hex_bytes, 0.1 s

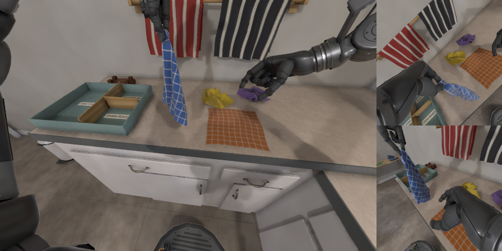R 184 178 332, -64 72 -27, -39 0 92, 38, tips 15 10 125, 15 84 126, 6 44 74, -10 40 66, -22 39 59. L -66 58 403, 9 100 -4, -38 0 -92, 0, tips 14 -40 125, 17 -53 126, 6 -45 63, -10 -43 56, -22 -42 51. Base. Head 8 42. Camera 427, 0 70 72, 100 1 0

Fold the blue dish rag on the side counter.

79382882B78288586F8FC80080080080080080080080080080080080080080080080E7DA7DB8057D07D3FFF800800800800800800800800800800800800800800800800800800800800
